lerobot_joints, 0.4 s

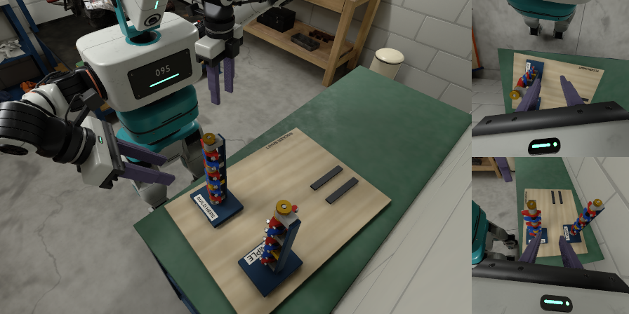R joints 112 63 -82 98 -52 81 -33, 460 -189 370, 17 65 -74, 97 -26 0, 47. L joints 132 24 -89 97 -49 102 -86, 343 68 377, 0 1 -100, -28 96 1, 52. Torso joints 381. Base. Camera 832 -311 835, -49 43 -76, 66 76 1
{"right_j1.pos": 111.8, "right_j2.pos": 63.1, "right_j3.pos": -81.6, "right_j4.pos": 97.8, "right_j5.pos": -51.6, "right_j6.pos": 80.8, "right_j7.pos": -32.7, "right_grip.pos": 36, "left_j1.pos": 131.8, "left_j2.pos": 23.6, "left_j3.pos": -89.0, "left_j4.pos": 96.7, "left_j5.pos": -49.3, "left_j6.pos": 102.3, "left_j7.pos": -86.1, "left_grip.pos": 40, "t1.pos": 381.3, "forward.pos": 0.0, "left.pos": 0.0, "turn_left.pos": 0.0}

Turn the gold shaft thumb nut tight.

{"done": true}
